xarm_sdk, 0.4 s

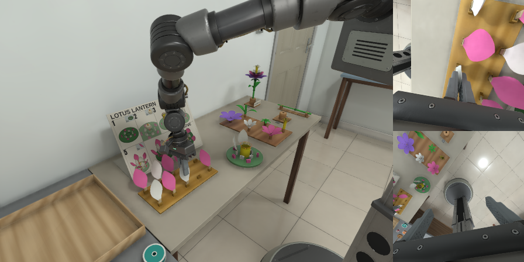R 341 -157 613, 0 0 -100, -20 -98 0, 110. L 331 528 71, -18 -8 -98, 89 42 -20, 5. Base. Camera -318 726 623, 82 -31 -49, -35 -94 0
right.set_servo_cartesian([341.2, -157.0, 613.2, 180.0, 0.1, -11.4])
right.set_gripper_position(850)
left.set_servo_cartesian([330.6, 528.4, 71.0, -168.6, 0.0, 115.4])
left.set_gripper_position(40)
base.move(0.0, 0.0, 0.0)

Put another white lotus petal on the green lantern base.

right.set_servo_cartesian([341.3, -157.1, 613.3, 180.0, 0.1, -11.4])
left.set_servo_cartesian([333.1, 519.0, 104.4, -169.0, 0.3, 113.9])
left.set_gripper_position(3)
base.move(-0.1, 0.0, 0.0)
